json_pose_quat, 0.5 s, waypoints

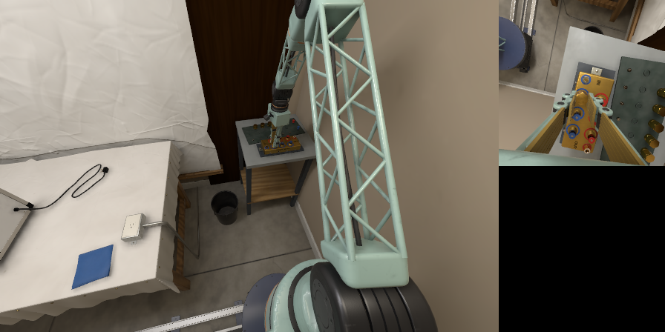R 846 -132 90, 0 0 -100, 99 10 0, 28. Camera 55 194 859, 63 -13 -77, -20 -98 0
{"arm": {"position": [0.846, -0.132, 0.090], "rotation": [0.001, 0.670, 0.742, -0.001], "gripper": 0.028}}

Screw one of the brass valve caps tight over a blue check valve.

{"arm": {"rotation": [-0.003, 0.912, 0.410, 0.002], "gripper": 0.019}}
